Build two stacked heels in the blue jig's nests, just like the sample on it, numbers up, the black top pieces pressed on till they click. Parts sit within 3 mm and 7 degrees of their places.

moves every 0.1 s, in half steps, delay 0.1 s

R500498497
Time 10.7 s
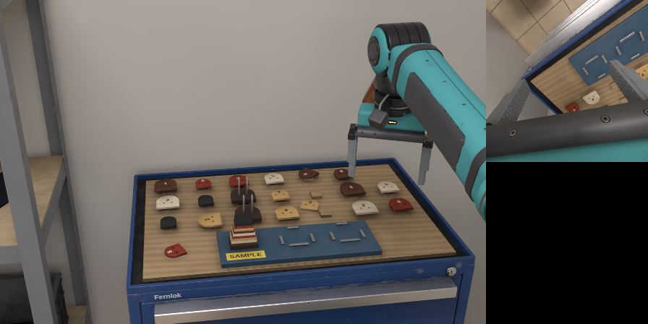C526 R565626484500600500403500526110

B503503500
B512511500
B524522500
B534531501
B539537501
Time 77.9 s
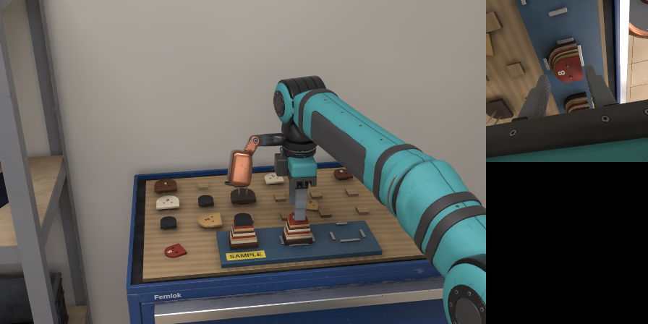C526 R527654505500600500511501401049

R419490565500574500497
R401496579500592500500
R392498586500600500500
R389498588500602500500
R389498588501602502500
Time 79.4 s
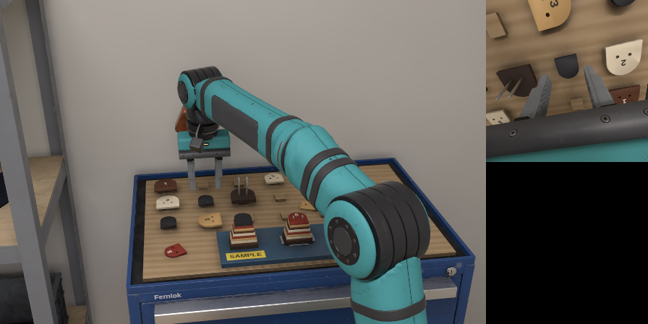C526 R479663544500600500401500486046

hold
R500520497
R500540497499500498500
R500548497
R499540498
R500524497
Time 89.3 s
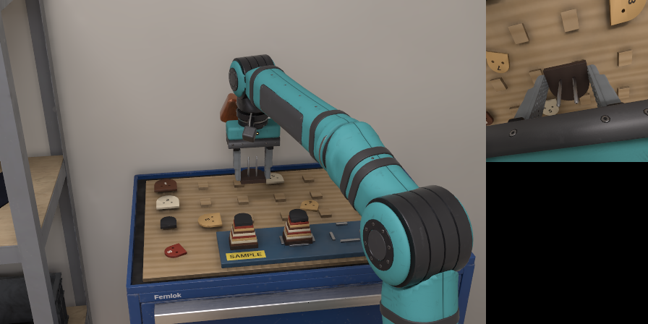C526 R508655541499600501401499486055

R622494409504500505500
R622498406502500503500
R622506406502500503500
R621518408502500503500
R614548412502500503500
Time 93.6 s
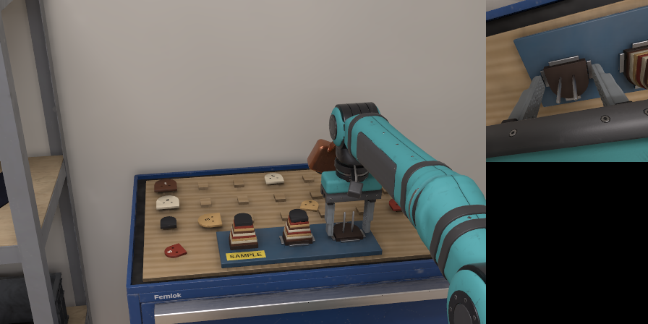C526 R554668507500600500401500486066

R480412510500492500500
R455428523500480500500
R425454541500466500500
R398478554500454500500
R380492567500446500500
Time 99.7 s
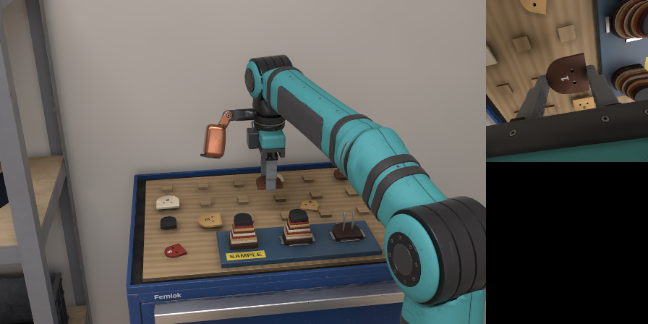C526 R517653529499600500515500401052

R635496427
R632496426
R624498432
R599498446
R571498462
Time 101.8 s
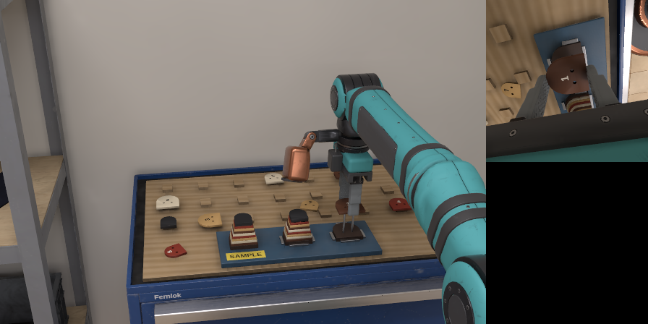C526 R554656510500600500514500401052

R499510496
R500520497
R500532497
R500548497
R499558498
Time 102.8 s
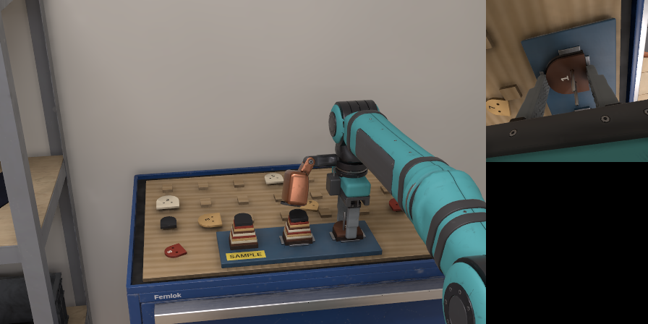C526 R554669509499600499514499401052

hold
R500498497500500500512
hold
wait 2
R500494497
R502480499
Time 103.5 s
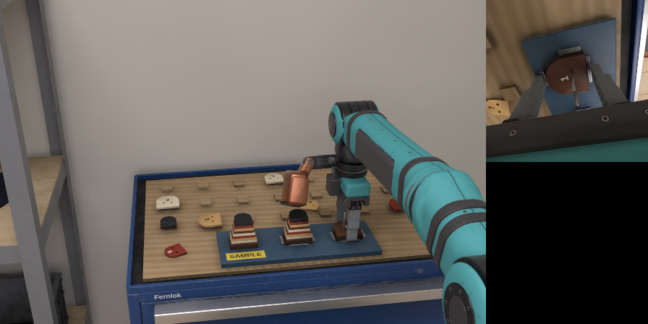C526 R554669509499600499514499401064

R500462500
R496434501502502499500
R487416502500506500500
R460422510500520500500
R428446521500534500500
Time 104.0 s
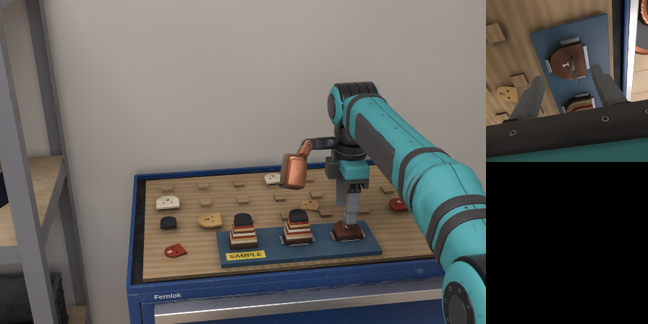C526 R552658510500600500512500401064

R395474533500550500500
R373490540500560500500
R361496541500566500500
R355498543500566500500
R355498543500568500500
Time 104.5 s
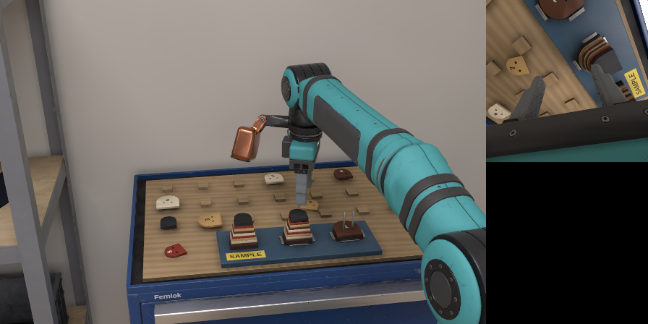C526 R529653518500600499473500404064

R355498543501568502500
R355498543501568502500
R355498543501568502500
R356498545501568502500
R356500545501568502500
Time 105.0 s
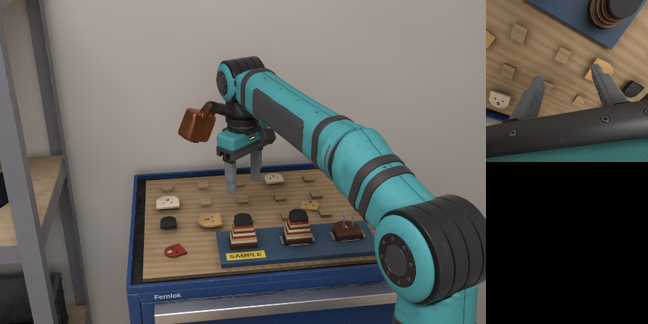C526 R498653527500600499430500429064

R356502545501566502500
R358508544501566502500
R365530540500564500500
R379552535500558500500
R409554525500542500500
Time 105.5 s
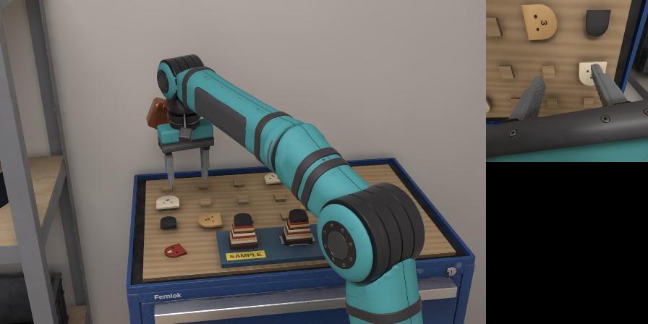C526 R468656537500600500405500470064

R444542515501526502500
R475520506501512502500
R491508502
hold
hold
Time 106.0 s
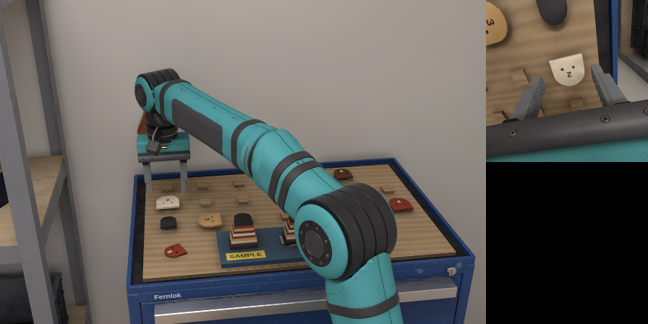C526 R458663540500600500401500486064

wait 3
R503496498
hold
hold
R502496496
hold
hold
R502520496
R500540497500502500500
R500548497
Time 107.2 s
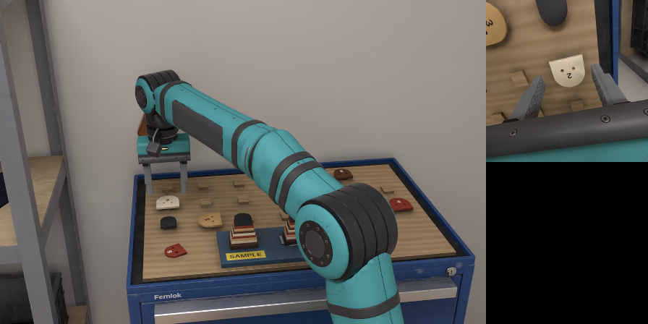C526 R458665540500600500401500485064

R502540499
R503524498
R503510498501500502460
R500502497501500502460
R500498497500500500460
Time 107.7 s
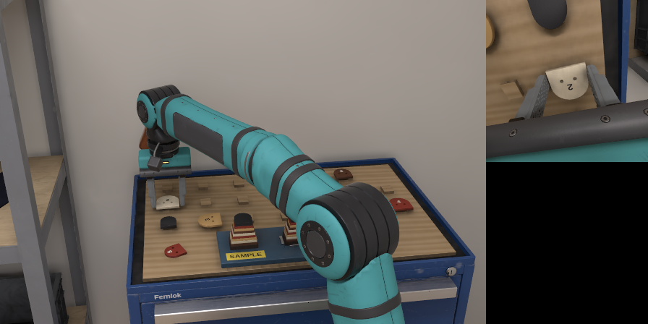C526 R458672540500600500401500486051

R500496497500500500490
R502494499500500500490
R502480499500500500490
R503460498
R511428494
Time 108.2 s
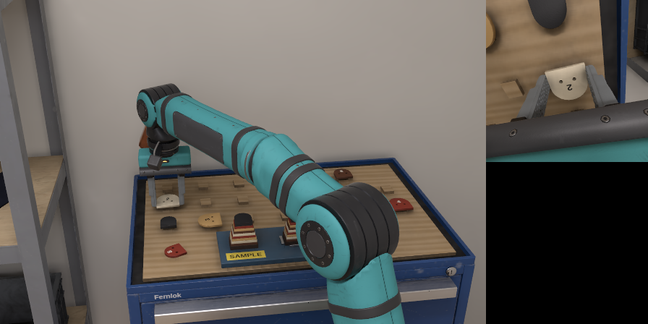C526 R458670540500600500401500486050

R524404489
R556404478
R588426467
R615456457
R632478449
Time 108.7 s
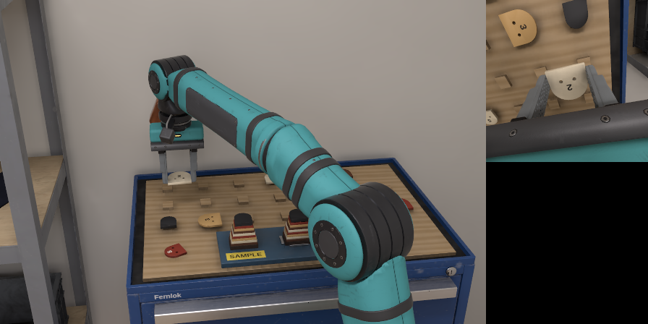C526 R468654537500600500401500486050

R639490449
R642496446
R642498446
R642498446
R642498446
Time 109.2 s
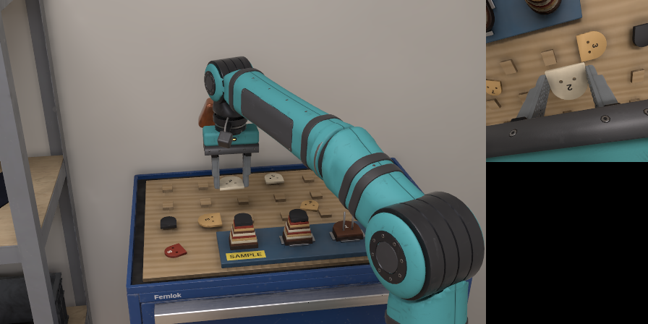C526 R498653526499600500401499486050

R642496446
R642496446
R642496446
R642498449
R641498448
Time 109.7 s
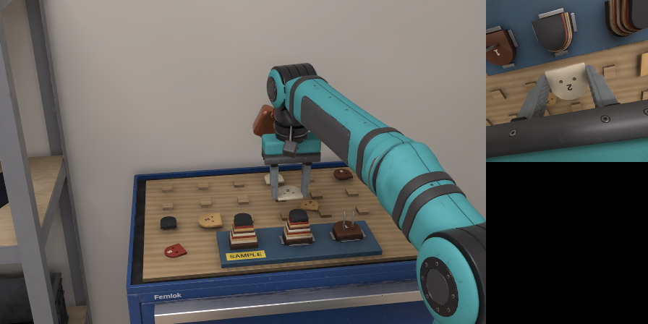C526 R528653515499600500401499486050

R633498451
R619498456
R588506467
R556512478
R527512490
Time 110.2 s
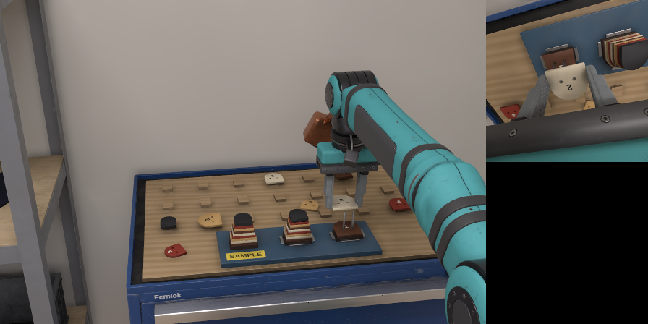C526 R552654507499600500401499486050

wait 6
R499498498
hold
hold
hold
R500502497501500502500
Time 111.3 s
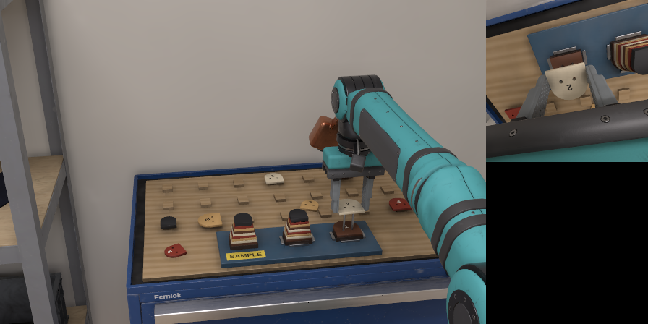C526 R554655506500600500401500486050

R500506497
R502508499
R502510499
R500518497
R500528497
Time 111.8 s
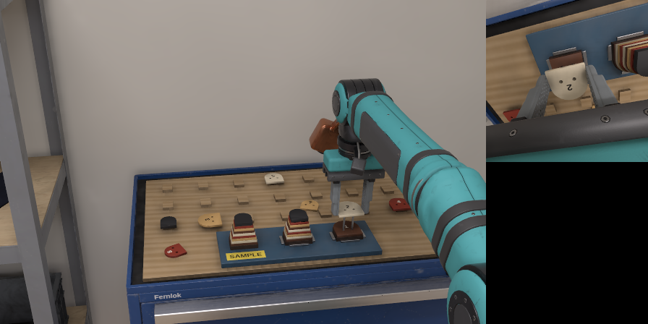C526 R554657506499600500401499486050

R500542497
R499550498
R500544497
R500530497
R500514497
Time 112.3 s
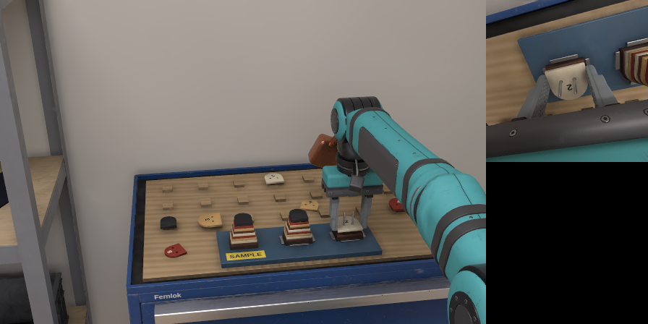C526 R554666506499600500401499486050

hold
hold
R500500497500502500511
hold
hold
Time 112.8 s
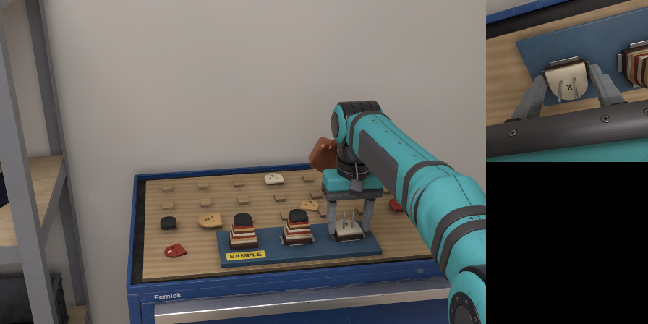C526 R554668506499600500401499487061

hold
R500494500
R500480500
R502462499
R500436497
R496418498500496500500
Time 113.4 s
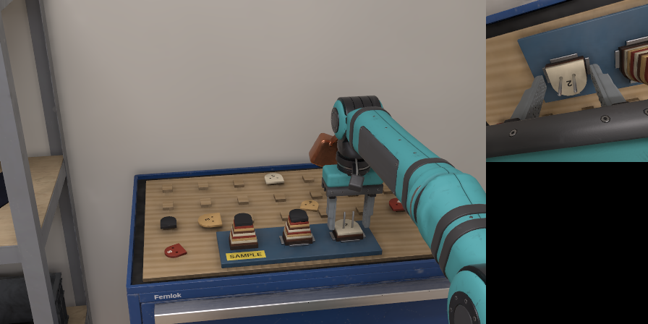C526 R554664506499600500401499487061

R477430502500484500500
R450454510500466500500
R414478519500442500500
R383490527500422500500
R364496532500410500500
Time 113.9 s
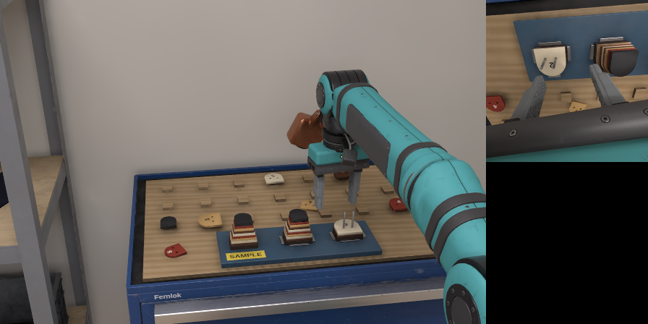C526 R545653509499600500406500465061

R354498534501404502500
R351498534501402502500
R351498534501402502500
R351500534501402502500
R352508533498402501500
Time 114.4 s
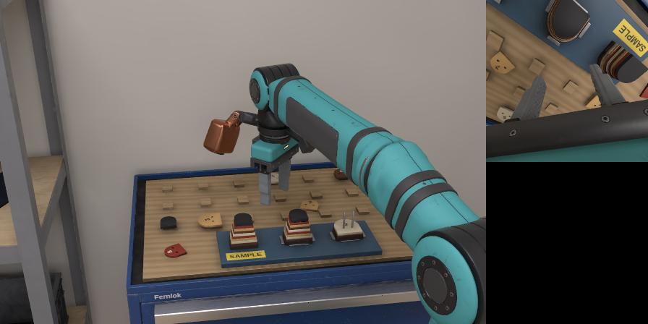C526 R514653516500600500452500412061

R360530532498406501500
R373552530498414501500
R404556522500436503500
R440544513501460502500
R472522503501480502500
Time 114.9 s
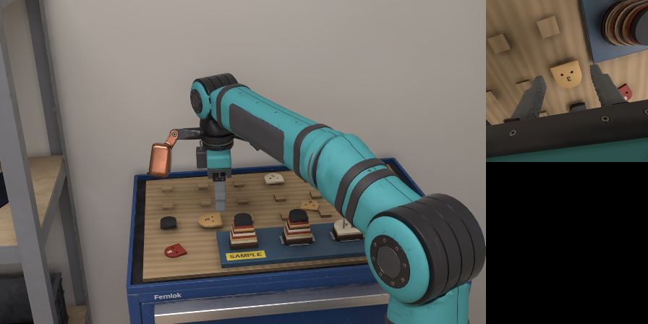C526 R487661523501600500511500401061

R490508500
hold
hold
hold
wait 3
R502496496
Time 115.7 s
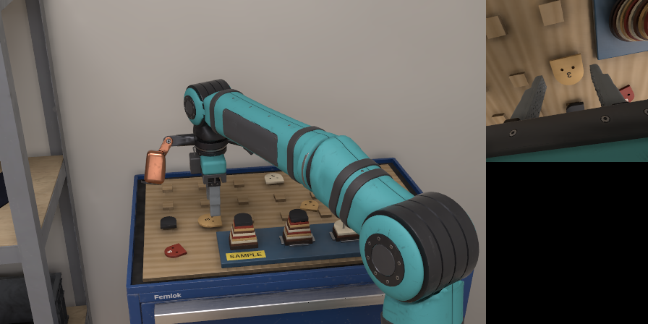C526 R485663523500600500517500401061

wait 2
R503520498
R502540499
R502548499
R500538497
R502522496
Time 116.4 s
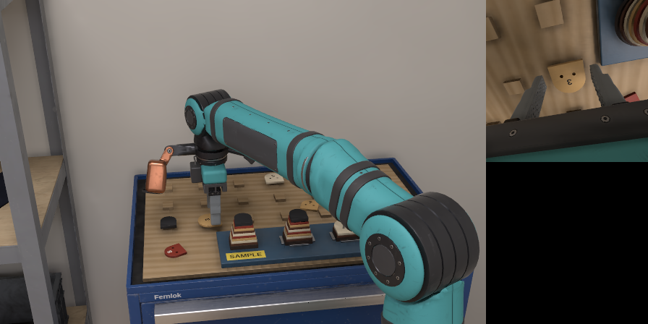C526 R485670523500600500517500401061

R500510497500500500460
R500502497500500500460
R500500497500500500460
R500498497500500500490
R503496498500500500490
R503482498500500500490
R508460497501504502500
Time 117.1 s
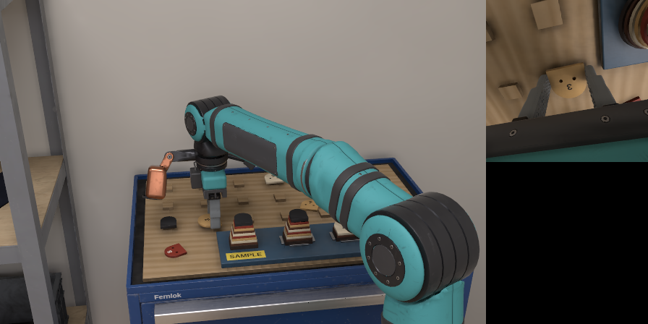C526 R485672523500600500517500401048

R528426491501518502500
R555400484500536500500
R594404475500560500500
R622426466500578500500
R641460462500590500500
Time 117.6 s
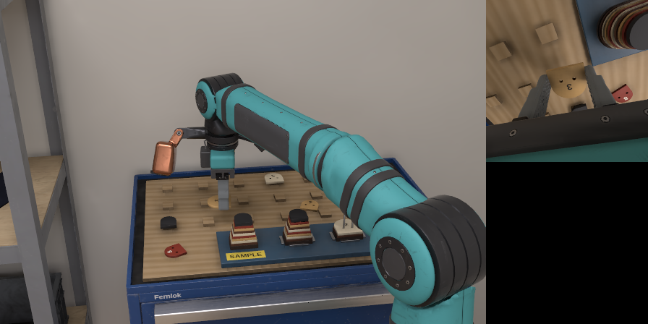C526 R493658521500600500498500400048

R647480460499594498500
R649494462499596498500
R649498462500598497500
R649498462500598497500
R649498462500596497500
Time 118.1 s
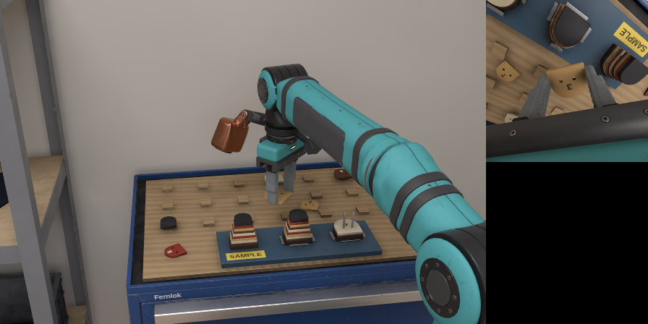C526 R523653514499600499435499424048

R640500463500590497500
R628502467500582497500
R595508474500560497500
R560514483500538497500
R528514491500518497500
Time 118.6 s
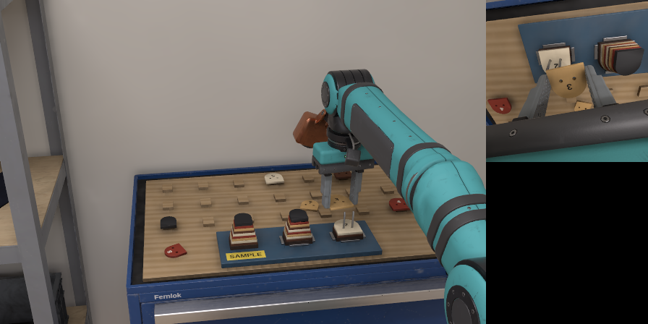C526 R551653507499600500402499478048

hold
R503502498500502500500
hold
hold
R499500498
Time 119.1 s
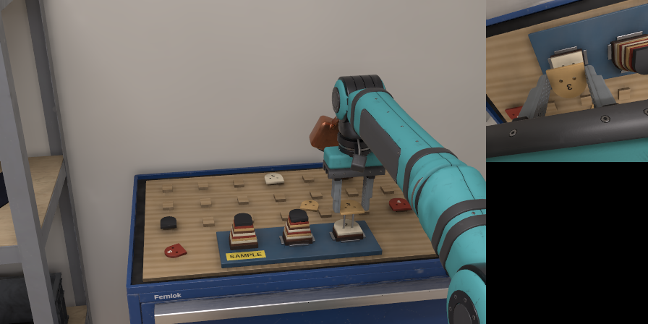C526 R555655506500600500401500486048

R500504500
R500508500
R499510498
R500516497
R500524497
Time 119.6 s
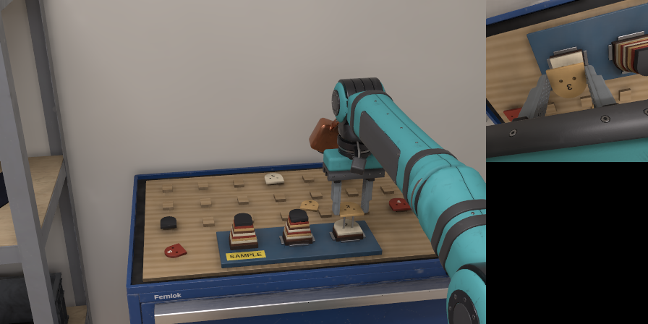C526 R554657506500600500401500486048

R500536497
R500544497
R500538497
R500526497
hold
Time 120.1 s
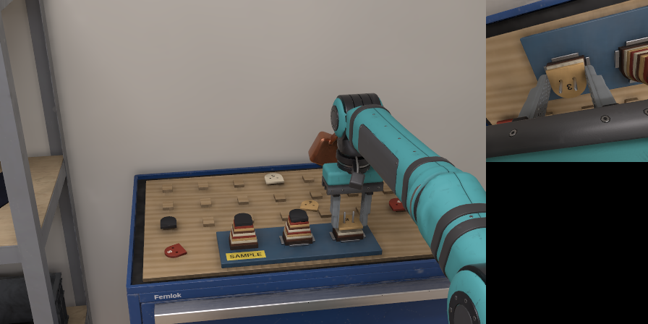C526 R555665506500600500401500486048

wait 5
R499498498
hold
hold
hold
R500500497500500500511
hold
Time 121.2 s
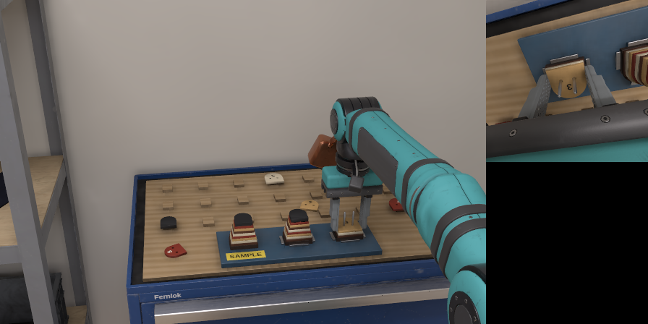C526 R554666506500600500401500486052

hold
hold
R502494499
R502480499
R502462499
R502440499
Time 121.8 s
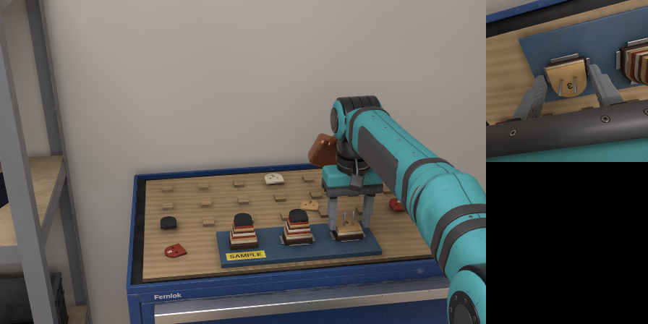C526 R554665506500600500401500486059

R505426504
R522440519
R543462538
R572484563
R594494582
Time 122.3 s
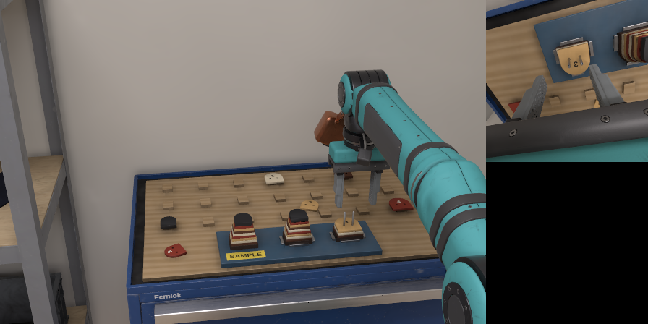C526 R559653511500600500401500486059

R606500596
R610508598
R607530593
R598552584502500499500
R572556563
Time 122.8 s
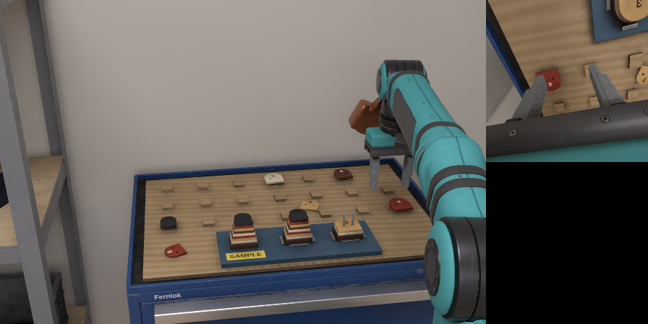C526 R581656531499600499401499486059

R547544540
R522524516
hold
hold
R500498500
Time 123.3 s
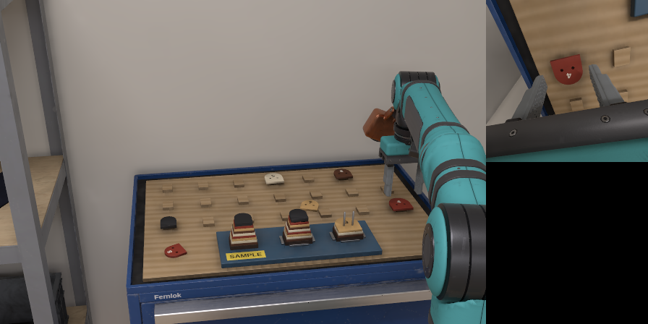C526 R589664538500600500401500486059

hold
hold
hold
R500518497
R499538496
R499548496
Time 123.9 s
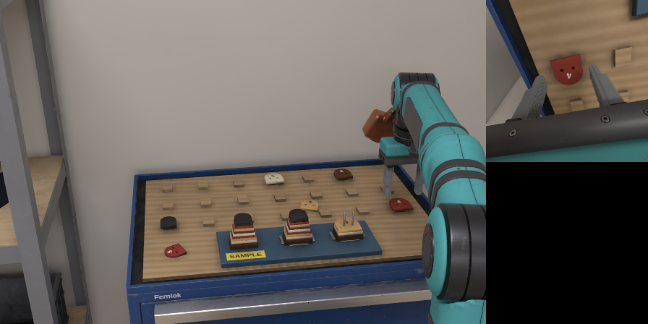C526 R589665538500600500401500486059

R499540496
R500524497
R500510497500500500460
R502502499500500500460
R500498500500500500460
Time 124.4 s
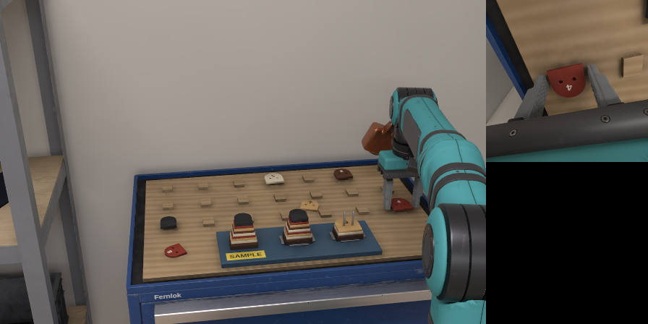C526 R588672538500600500401500486046

R499498498500500500490
R499496498500500500490
R499480496500500500490
R495460494
R479426478
